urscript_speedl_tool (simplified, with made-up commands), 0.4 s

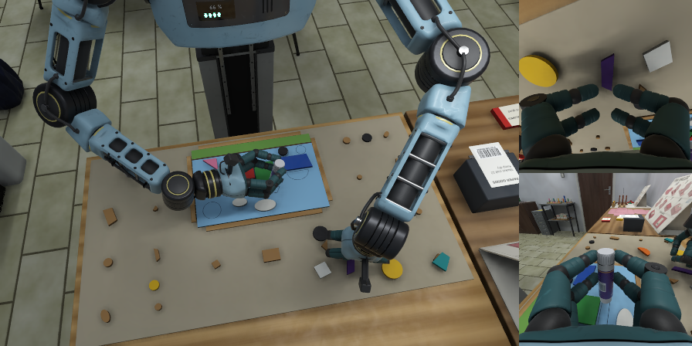R 23 702 419, 93 17 32, 33 0 -94, 16, tips 19 -16 131, 19 17 130, -19 17 131, -19 -16 130. L 191 781 258, 2 98 20, -99 0 12, 15, tips 19 16 109, 19 -15 109, -19 -15 109, -19 15 109. Base. Camera 805, -2 86 50, 100 2 0

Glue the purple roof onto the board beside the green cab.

right: speedl(in_tool([-0.002, 0.002, -0.003, 0.00, 0.00, 0.00]), a=5)
right: rq_move(252)
right: set_thumb([0.000, 0.000, 0.000])
right: set_index([0.000, 0.000, 0.000])
right: set_middle([0.000, 0.000, 0.000])
right: set_ring([0.000, 0.000, 0.000])
left: speedl(in_tool([0.001, 0.002, -0.001, 0.00, 0.00, 0.00]), a=5)
left: rq_move(221)
left: set_thumb([0.000, 0.000, 0.000])
left: set_index([0.000, 0.000, 0.000])
left: set_middle([0.000, 0.000, 0.000])
left: set_ring([0.000, 0.000, 0.000])
set_base([0.000, 0.000, 0.000])
